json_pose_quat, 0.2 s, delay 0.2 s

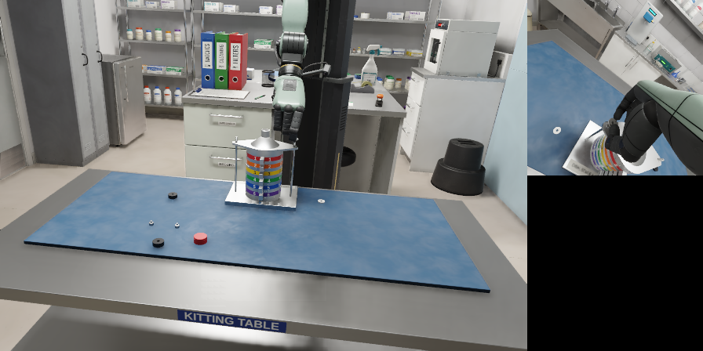R 433 240 192, 0 0 -100, 87 49 0, 4, tips 22 39 129, 24 70 131, 8 52 82, -13 49 72. Base. Camera 1317 778 510, -75 -53 -38, -59 81 4
{"arm": {"position": [0.433, 0.240, 0.192], "rotation": [0.000, -0.504, -0.864, 0.002], "gripper": 0.004, "thumb": [0.022, 0.039, 0.129], "index": [0.024, 0.070, 0.131], "middle": [0.008, 0.052, 0.082], "ring": [-0.013, 0.049, 0.072]}, "base": [0.000, 0.000, 0.000]}

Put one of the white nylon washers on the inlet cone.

{"arm": {"position": [0.433, 0.240, 0.178], "gripper": 0.001, "thumb": [0.022, 0.042, 0.128], "index": [0.024, 0.067, 0.130], "middle": [0.008, 0.053, 0.081], "ring": [-0.013, 0.050, 0.072]}, "base": [0.000, 0.000, -0.001]}
